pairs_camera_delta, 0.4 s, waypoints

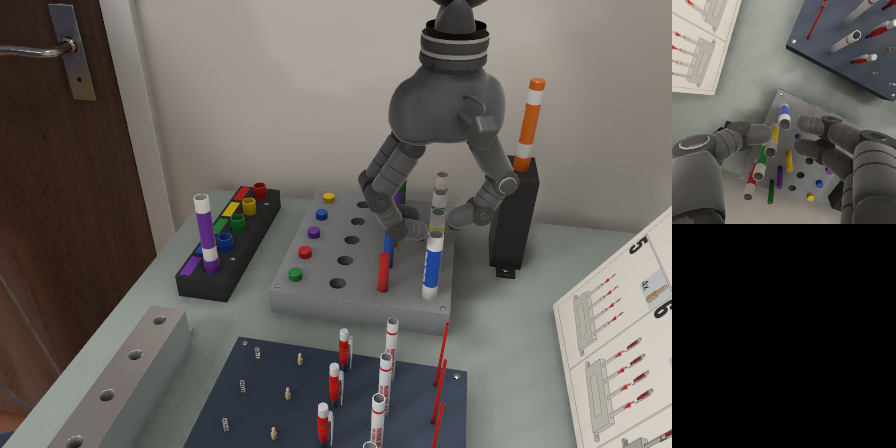R 106 4 596, 1 84 54, -99 9 -14, 26, tips 0 -25 159, 15 24 160, -15 23 160. Camera 418, -1 -84 -55

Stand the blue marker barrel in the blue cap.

position x=-1 y=+14 z=+10 rotation rx=+0.2 ry=+0.1 rz=-0.3 thumb thumb_x=+0 thumb_y=+0 thumb_z=+0 index index_x=+0 index_y=+0 index_z=+0 middle middle_x=+0 middle_y=-1 middle_z=+0
